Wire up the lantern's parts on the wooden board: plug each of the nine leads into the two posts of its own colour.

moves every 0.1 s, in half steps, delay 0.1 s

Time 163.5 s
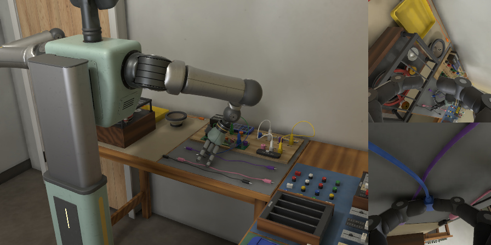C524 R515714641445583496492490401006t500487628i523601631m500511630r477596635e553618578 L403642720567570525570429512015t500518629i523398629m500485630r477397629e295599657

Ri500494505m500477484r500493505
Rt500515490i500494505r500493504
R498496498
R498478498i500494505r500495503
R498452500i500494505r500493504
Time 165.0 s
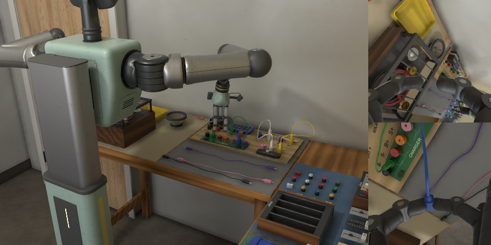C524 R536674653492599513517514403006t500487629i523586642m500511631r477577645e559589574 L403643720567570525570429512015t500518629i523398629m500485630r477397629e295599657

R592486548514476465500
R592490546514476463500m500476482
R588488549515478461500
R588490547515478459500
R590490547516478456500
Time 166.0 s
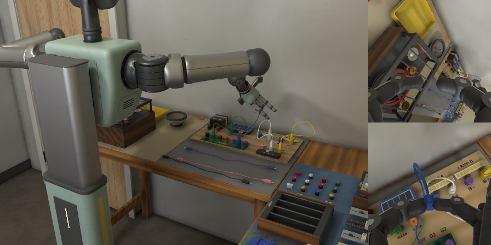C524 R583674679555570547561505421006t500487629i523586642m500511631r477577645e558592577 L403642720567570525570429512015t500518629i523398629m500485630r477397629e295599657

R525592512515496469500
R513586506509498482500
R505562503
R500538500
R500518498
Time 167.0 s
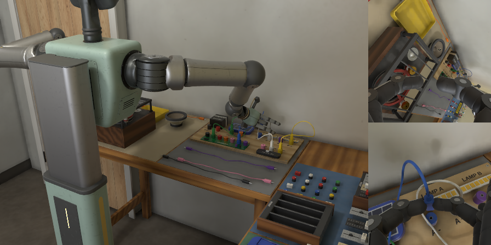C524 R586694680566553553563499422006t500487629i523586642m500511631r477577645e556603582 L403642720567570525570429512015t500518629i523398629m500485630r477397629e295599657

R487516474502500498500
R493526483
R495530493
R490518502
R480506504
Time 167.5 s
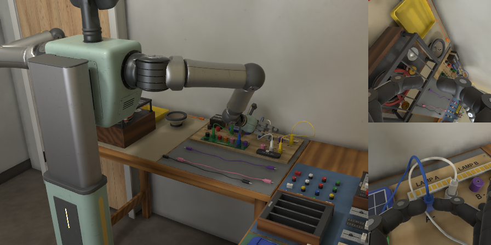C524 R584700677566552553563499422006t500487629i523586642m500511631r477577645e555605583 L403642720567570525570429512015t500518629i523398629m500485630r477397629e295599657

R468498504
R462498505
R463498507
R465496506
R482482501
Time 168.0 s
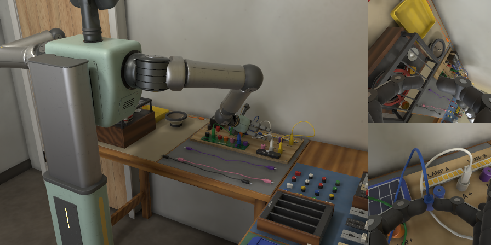C524 R575700679566552553563499422006t500487629i523586642m500511631r477577645e554607585 L403642720567570525570429512015t500518629i523398629m500485630r477397629e295599657

R504468499
R531468502
R550478509
R559488512499500506500
R555492512496500511500
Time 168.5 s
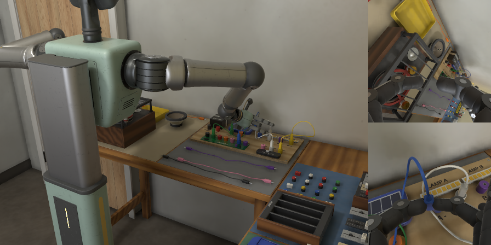C524 R583694681565554553563500423006t500487629i523586642m500511631r477577645e556603583 L403642720567570525570429512015t500518629i523398629m500485630r477397629e295599657

R536494506
hold
hold
hold
R490510492501500496500t500518488m500473479
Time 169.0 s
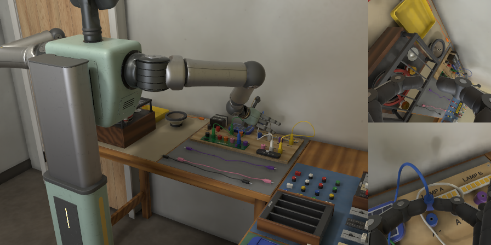C524 R587693682564557552563501422006t500487629i523586642m500511631r477577645e556603582 L403642720567570525570429512015t500518629i523398629m500485630r477397629e295599657

R483522487501502494500t500520485m500470475
R488526490501502494500
R495522495t500519486m500471476
R500524498t500516489i500501499m500475481r500497501
R502526498t500512492i500499500m500479487r500495502
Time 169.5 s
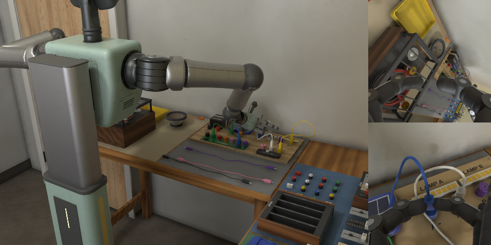C524 R585700681567554552562498422006t500488629i523586642m500511631r477577645e554606585 L403642720567570525570429512015t500518629i523398629m500485630r477397629e295599657

R499520496t500510494i500501499m500483490r500497501
Rt500512492i500504498m500480487r500501500
Rt500514491i500506496m500477484
Rt500516489m500475481r500503499
R500506498t500517488i500505497m500472479
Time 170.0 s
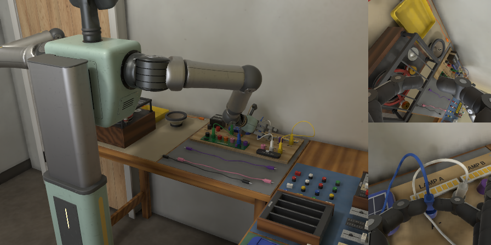C524 R585701681567553552562499422006t500488629i523584643m500511631r477576646e554608586 L403642720567570525570429512015t500518629i523398629m500485630r477397629e295599657

Rt500519486m500470476
R500504498t500512492i500503498m500480487
R502500498t500502499i500498501m500496498r500499500
R502498500t500499500m500500501
R506496501i500496502m500501500
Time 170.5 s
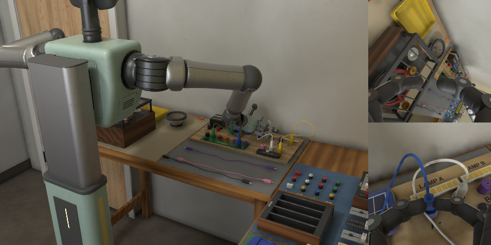C524 R585701681566554552562498422007t500487629i523585643m500512631r477576646e554607586 L403642720567570525570429512015t500518629i523398629m500485630r477397629e295599657

R507496503t500499500i500496502m500501500
Rt500498500i500497502m500501500r500501500
Rt500497500i500502499m500503499r500505498
Rt500497500r500505498
Rt500497500i500504497
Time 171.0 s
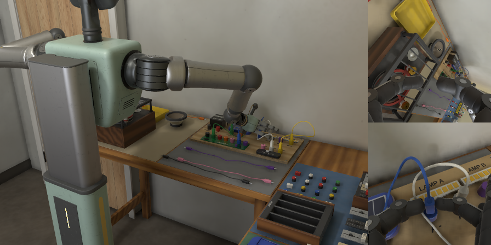C524 R586701681566554552562498422013t500484629i523582644m500515631r477579644e554607586 L403642720567570525570429512015t500518629i523398629m500485630r477397629e295599657

R500500498t500504500i500520485m500496500r500523485
Rt500506500m500495500
R500502498m500495500
R499504496t500501499m500497498
R499508496t500508494i500504497m500485490r500499501
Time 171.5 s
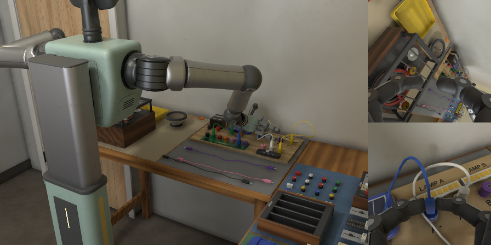C524 R586701681567554552562499422008t500487629i523598633m500513631r477601630e554608586 L403642720567570525570429512015t500518629i523398629m500485630r477397629e295599657

R499518494t500515489i500499500m500475481r500495504
R497526492t500518487i500496503m500471477r500494505
R494532491i500494505r500494505
R497528492t500518487i500493505r500494505
R494528491498498502500i500493505r500493505
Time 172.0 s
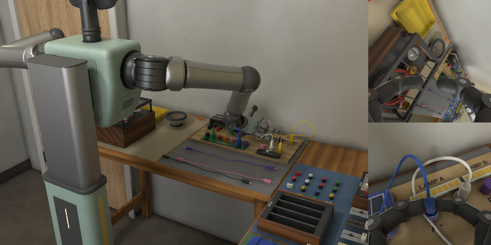C524 R586703681567552552562499421006t500488628i523593637m500512629r477595636e553609587 L402642719567570525570429512015t500518629i523398629m500485630r477397629e295599657

Ri500494504
Ri500494504
Rr500496502
R497522492t500517488i500498501m500472479r500498501 Lt500503500m500497501
R499508496t500510493i500506496m500481488r500504497 Lt500506500m500493501
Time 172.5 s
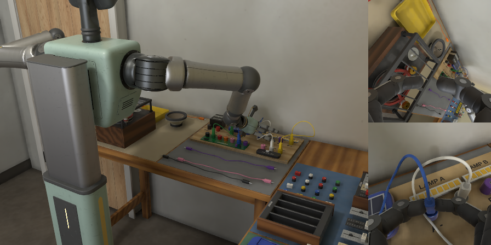C524 R586703681567553553562500422006t500488628i523585642m500512629r477587641e553609587 L403642719567570525570429512016t500518629i523398629m500484630r477397629e295599657

R500498498t500500499i500513491m500496498r500512491 Lt500509500m500490500
R500498498t500495501m500504501r500512491 Lt500511501m500489500
R495496493t500494501i500509493m500505501r500511491 Lt500512502m500488501
R481488483t500494502i500506495m500505502 Lt500513506m500488506
R464478468t500497501m500502501 Lt500513510m500488510
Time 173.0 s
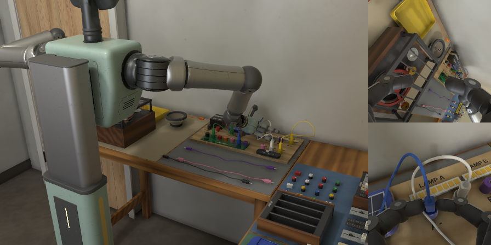C524 R584702680566554552563499422015t500483629i523599633m500516630r477601630e554608585 L403642720567570525570429512046t500532631i523398629m500468633r477397629e295599657

R440470448t500499500i500504496 Lt500512513m500491512
R424468428 Lt500512510m500489510
R420464417i500502498m500499500 Lt500512506m500489506
R425464410499500504500 Lt500512503m500489503
R438464414495500517500i500503498 Lt500511501m500489501
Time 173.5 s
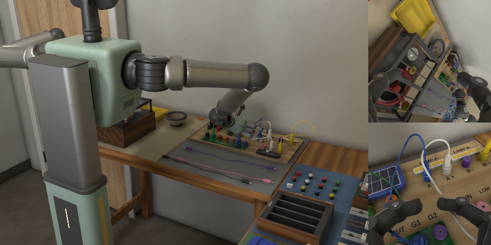C524 R565693661565555552563500422017t500482629i523600632m500516631r477601630e559601571 L403642720567570525570429512084t500551645i523398629m500450646r477397629e295599657

R449464422494500532500i500504496 Lt500511500m500489500
R464458435493502540500i500502498r500504497e504486412 Lt500511500m500489500
R474458446490506545500r500506495e504474442 Lt500511500m500489500
R479450451489508549500r500510492 Lt500512500m500488500
R478434447488514555500r500515488 Lt500509500m500489500
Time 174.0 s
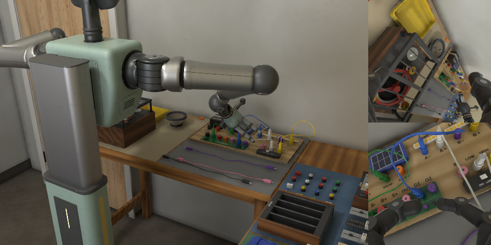C524 R557682648540576551562518424016t500482629i523602629m500516631r477589639e560596547 L404642720567570525570430512118t500568646i523398629m500433647r477397629e295599657

R473416442490520557500r500519484 Lt500507500
R481398453501522551500r500506494
R491402461513518548500r500499500 Lt500503499
R496408466523514547500r500499501
R494412469530510543500
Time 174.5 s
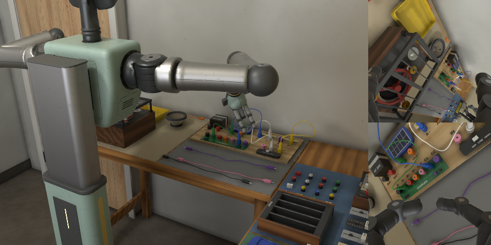C524 R551658635508584553536547420016t500482629i523602629m500516631r477601630e553591523 L403642719567570525570429512126t500575645i523398629m500425647r477397629e295599657

R494418469533506539500
R493434471528504531500r500502498
R494452481520502521500
R496472491512500510500e484512477
hold
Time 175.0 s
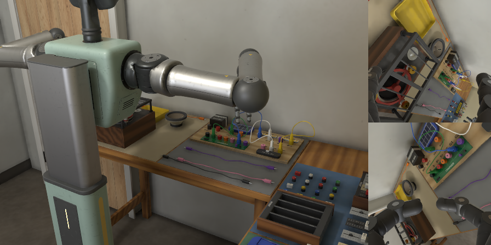C524 R549642630492571570520570432016t500482629i523602629m500516631r477601630e543594505 L403642719567570525570429512126t500576645i523398629m500426647r477397629e295599657

R500498498500500502500
R500500498
hold
hold
hold
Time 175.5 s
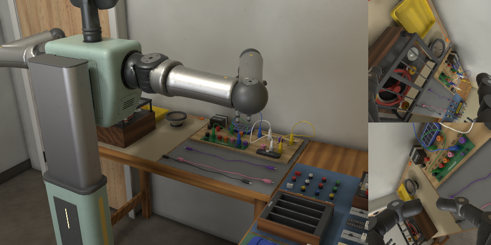C524 R549642630491570570519571432016t500482629i523602629m500516631r477601631e543595505 L403642719567570525570429512126t500576645i523398629m500426647r477397629e295599657

L498498498
hold
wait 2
B500500492
L500498498 B501500478
B501501462
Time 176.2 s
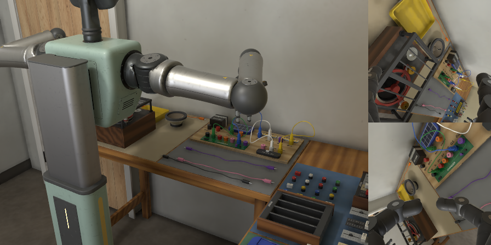C524 R551642626493571570517570431016t500482629i523602629m500516631r477601631e541595502 L407642720568570523570429510126t500576645i523398629m500426647r477397629e297599661

B501501449
B502501438
B502501433
B502501431
B502501436
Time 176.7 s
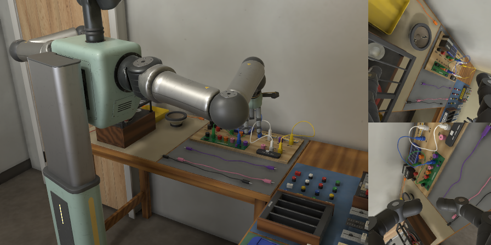C524 R560642594509571570501570429016t500482629i523602629m500516631r477601631e522595475 L441642719571570507571429493126t500576645i523398629m500426647r477397629e321599686

B502501444
B501501455
B500501471
B500500487
hold
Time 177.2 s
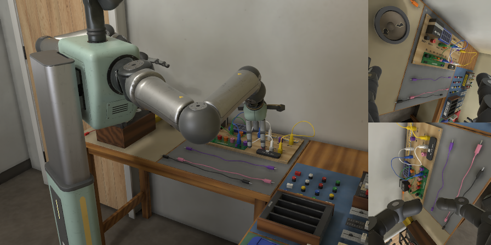C524 R561642574519570568491571430016t500482629i523602629m500516631r477601631e506595462 L462642714571570497569429483126t500576645i523398629m500426647r477397629e338599699

hold
hold
hold
hold
L506492501499498504500
L517490505494494511500
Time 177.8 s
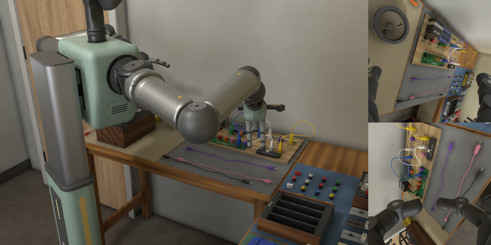C524 R561642574519571568491570430016t500482629i523602629m500516631r477601631e507595462 L462642714571570497569430484126t500576645i523398629m500426647r477397629e339598700

L534508510487486527500
L547534512481476542500
L553548513478466549500
L553552515478458549500
L549552513482454544500
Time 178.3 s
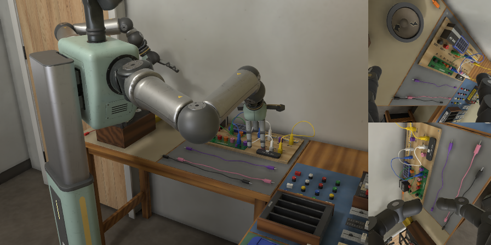C524 R561642574519571568491570430016t500482629i523602629m500516631r477601631e507595462 L472649718545589497589456510126t500576645i523398629m500426647r477397629e370581716

L545550512484452537500e640460519
L541546511487452529500
L539542511489454520500
L539548511491450516500
L541552515490444512500
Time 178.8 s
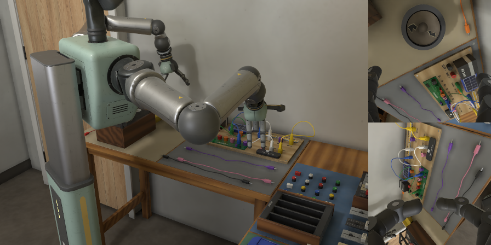C524 R561642574519571568491571430016t500482629i523602629m500516631r477601631e506595461 L484663721518598498583486554126t500576645i523398629m500426647r477397629e401577718

L544554518489440506500
L546556518488438502500
L548558518487438498500
L548560518487438496500
L546560520487442496500
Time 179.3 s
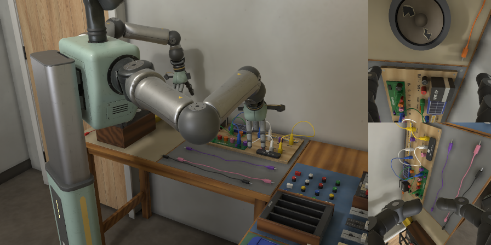C524 R561642574519571568491570430016t500482629i523602629m500516631r477601631e506595461 L497679726515599496540498592126t500576645i523398629m500426647r477397629e417587716

L544560520485446497500
L540558519485454497500
L530554517487464498500
L521544514492472499500
L515538514494480501500
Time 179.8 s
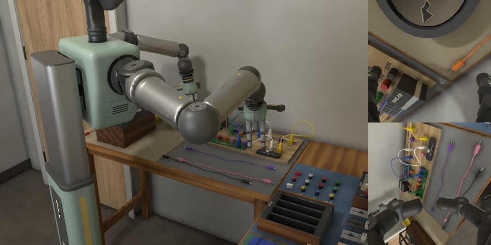C524 R561642574519571568491570430016t500482629i523602629m500516631r477601631e506595461 L509695731519598491497510599126t500576645i523398629m500426647r477397629e430599712

L510530510
L503522508
L501514506
L499508504
L498504502
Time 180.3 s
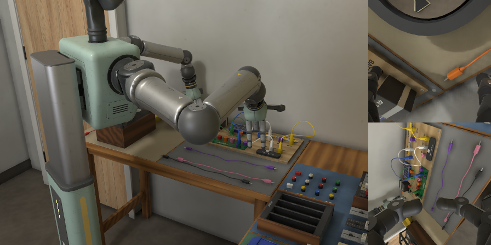C524 R561642574519571568491571430016t500482629i523602629m500516631r477601631e506595461 L511702733520598490491511599126t500576645i523398629m500426647r477397629e435603709

hold
hold
hold
L498500498
L498506498
L498510498
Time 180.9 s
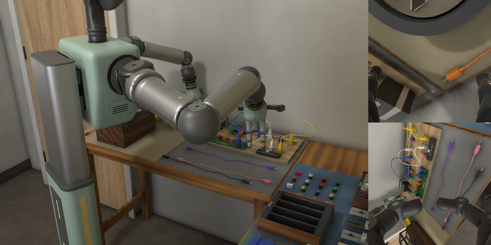C524 R561642574519571568491571430016t500482629i523602629m500516631r477601631e506595461 L511703733520598491491511599126t500576645i523398629m500426647r477397629e435604708

L500510498
L500508498
L500508498
L498510500
L498510500
